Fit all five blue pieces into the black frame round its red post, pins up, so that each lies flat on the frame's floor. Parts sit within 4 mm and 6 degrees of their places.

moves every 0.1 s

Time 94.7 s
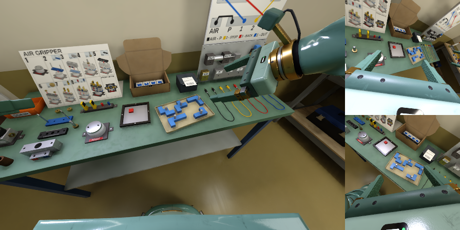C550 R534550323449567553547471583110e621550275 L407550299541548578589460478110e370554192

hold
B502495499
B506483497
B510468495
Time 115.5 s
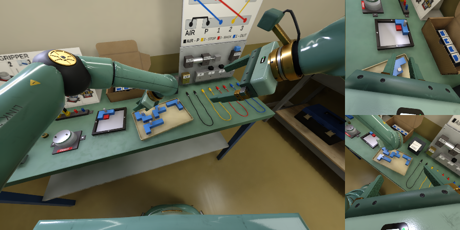C550 R534550323449567553547471583110e621550275 L456603349427567512517500599034e441532305

L521509497
L513509498
L507508499
hold
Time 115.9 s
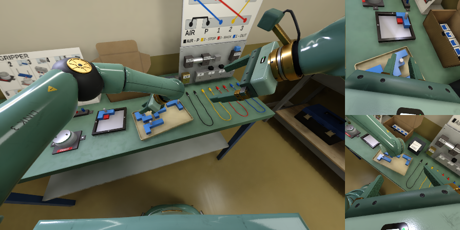C550 R534550323449567553547471583110e621550275 L461607348427567512517500599034e447536305

hold
hold
hold
L496503501
L493507501
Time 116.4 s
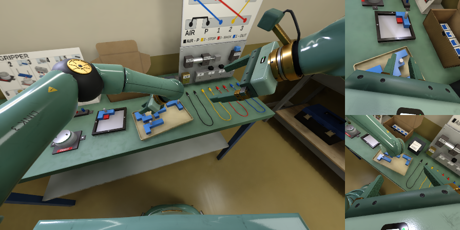C550 R534550323449567553547471583110e621550275 L460608348427568513517500599034e446536305

L493511501
L495513500500500500494
L498512500
L500509500
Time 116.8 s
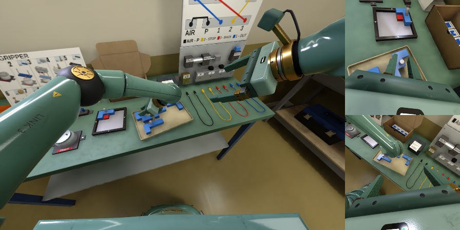C550 R534550323449567553547471583110e621550275 L458613348427568512517500599028e446540305

L500507500
L500504500500500500500
L500502499
hold
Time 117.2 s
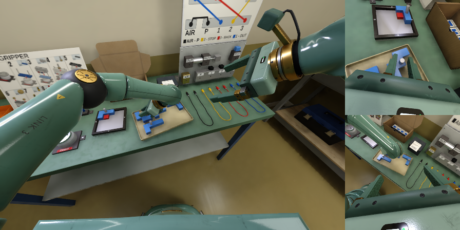C550 R534550323449567553547471583110e621550275 L459615349427567512517500599028e446542305

L500500499500500500494
hold
hold
hold
L500499499500500500478
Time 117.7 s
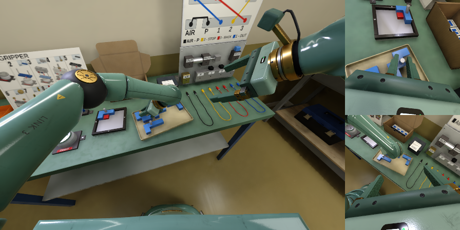C550 R534550323449567553547471583110e621550275 L459615349427567512517500599022e446542305

hold
hold
hold
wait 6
L500489499
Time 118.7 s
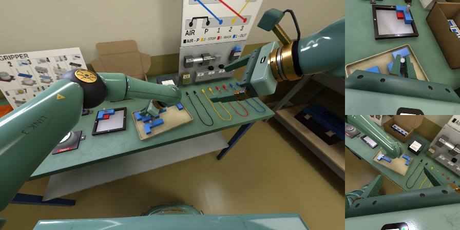C550 R534550323449567553547471583110e621550275 L459614348427567512517500599012e446542305

L499478499500501500500
L494468500500507500500
L488465499500514500500
L481471499500521500500
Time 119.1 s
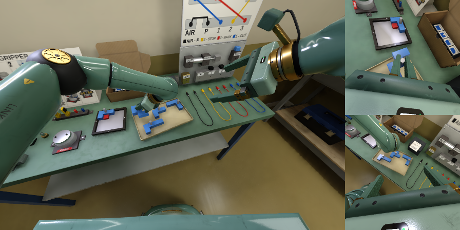C550 R534550323448567553547471583110e621550275 L455602348430568523531499595012e439532305

L478480499500526501500
L476489499499528501500
L477493499499529500500
L477497499500529500500
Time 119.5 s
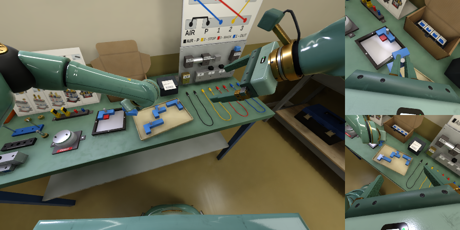C550 R534550323448567553547471583110e621550275 L445597348445568549567500574012e416527302

L478498498500529500500
L478499497500529500500e444507472
L479499497500529500500e445506466
L479500497501529500500e448506461
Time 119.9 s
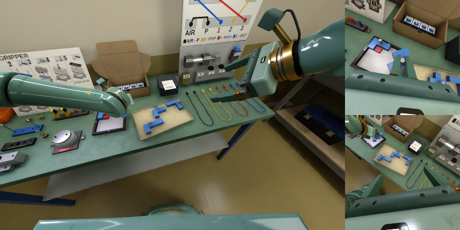C550 R534550323448567553547471583110e621550275 L437597348470568567592500540012e392530290

L479500496501529500500
L479500496500529500500
L479501496500529500500
L481503495500528500500
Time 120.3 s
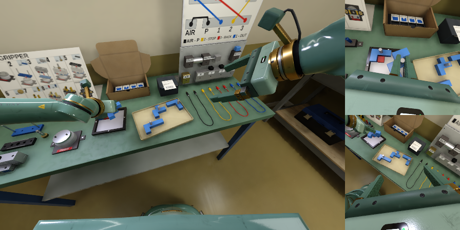C550 R534550323448567553547471583110e622550275 L428597346500568574600500500011e373532271

L482504495500526500500
L484506495500522500500e483508465
L486508496500519500500e489510474
L488510497500515500500e493508482
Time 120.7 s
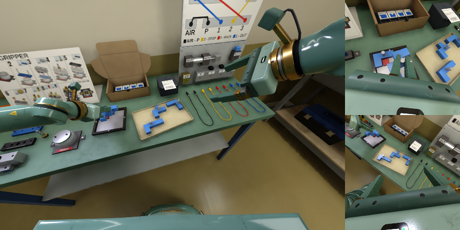C550 R534550323449567553547471583110e621550275 L422600344523568570595500469011e365535256

L490512498500512500500e496505489
L494512498500507500500
L497511498500504500500
L499507499
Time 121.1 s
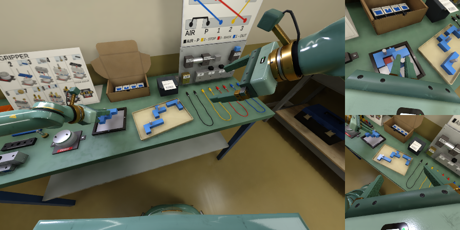C550 R534550323449567553547471583110e621550275 L420606343530567568592500460011e364537253

L500504500
L500502500
L500501500
hold
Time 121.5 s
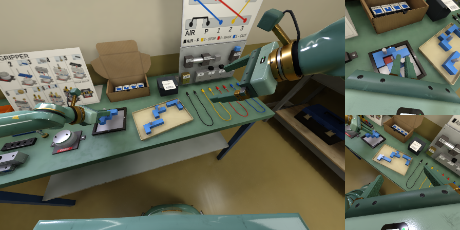C550 R534550323449567553547471583110e621550275 L420607344530568568592500460011e364538253

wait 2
L500500500
L499501500
L499502501
L499503501
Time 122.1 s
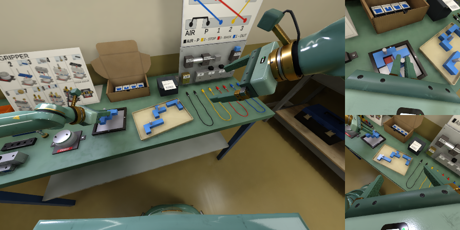C550 R534550323449567553547471583110e621550275 L419607344530568568592500460011e364538254

L499504501
L499504500
L499504500
L500505499500499500500
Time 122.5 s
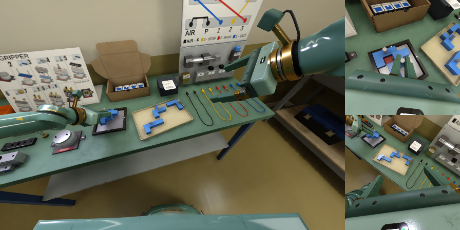C550 R534550323449567553547471583110e621550275 L419609344530568568592500460011e365539255

L500505499
L500505499
L500505500
L499505500
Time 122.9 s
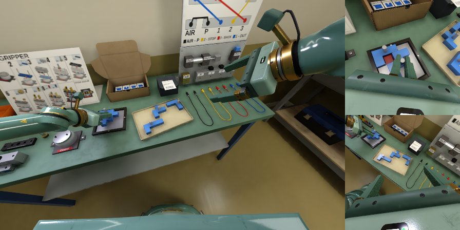C550 R534550323449567553547471583110e621550275 L419612344529568568592500460011e365540255

L499504501
L499503500
L499502500
L500502500
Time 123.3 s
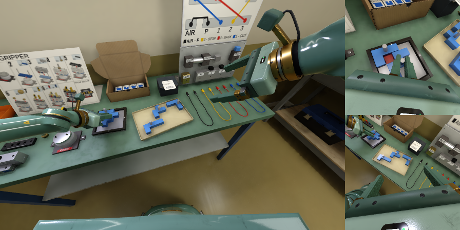C550 R534550323449567553547471583110e621550275 L419613345529568568592500461011e365541256

hold
L500501499
hold
hold
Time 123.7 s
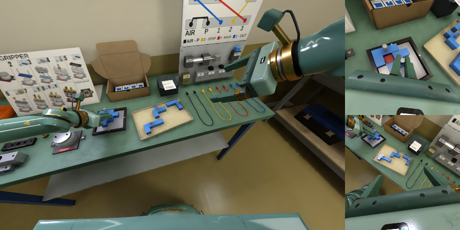C550 R534550323449567553547471583110e621550275 L419614345529567568592500461011e365541255

hold
L500501500500500500513
hold
L500500500
hold
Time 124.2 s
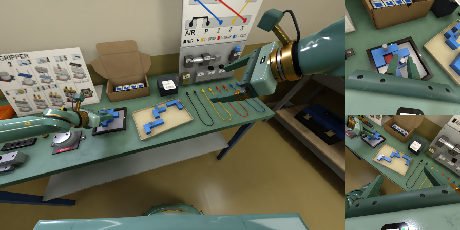C550 R534550323449567553547471583110e621550275 L419614345529567568592500461024e365541256

hold
hold
L501489499
L504478500
L518473504500501500500
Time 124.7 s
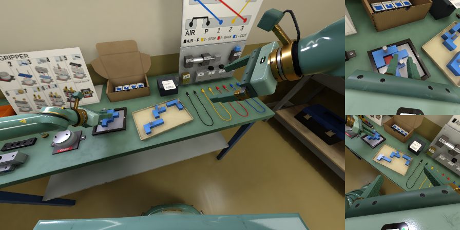C550 R534550323449567553547471583110e622550275 L419609345529567568592500461024e365539255

L535475508500503500506
L551482511500504501500
L560491513500504501509
L565497514500505500500
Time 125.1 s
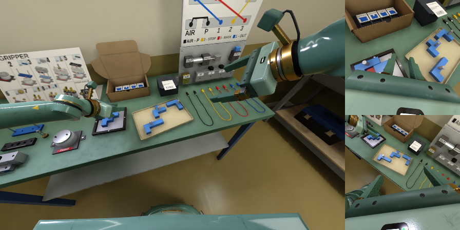C550 R534550323449567553547471583110e621550275 L438602349532568566590501456033e371537267

L565499514500505499500e533499547
L561499513500504500500e537501544
L557500512500504500500e537503538
L549501510501504500500e533504530
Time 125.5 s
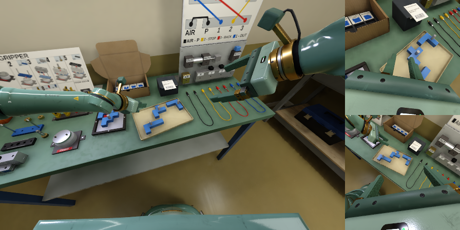C550 R534550323449567553547471583110e621550275 L464602354536568564587500451033e385538285

L542503508501503500500
L533506507500502500500
L525508505500502500500
L516509503
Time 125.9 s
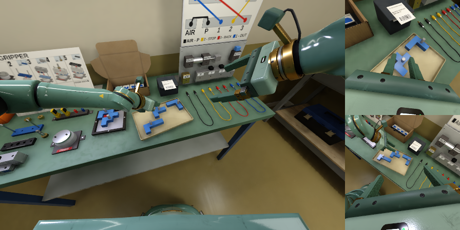C550 R534550323449567553547471583110e621549275 L479605357539568563585500447033e397540294

L507508501
L502506500
hold
hold
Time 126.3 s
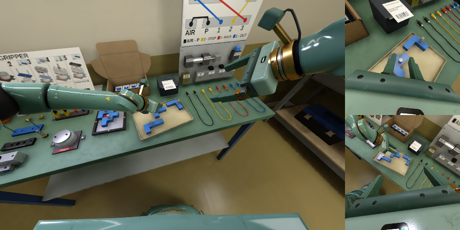C550 R534550323449567553547471583110e621549275 L481607358539567563585500447033e399542295

hold
L501502503
L503506506500500499500
L503510506
L502512503500500500494
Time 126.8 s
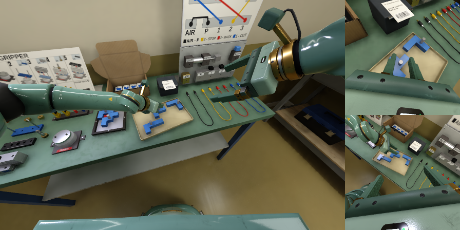C550 R534550323449567553547471583110e621549275 L482610360540567563585500447033e400544295

L501511501
L500509500
L499507500
L500504500
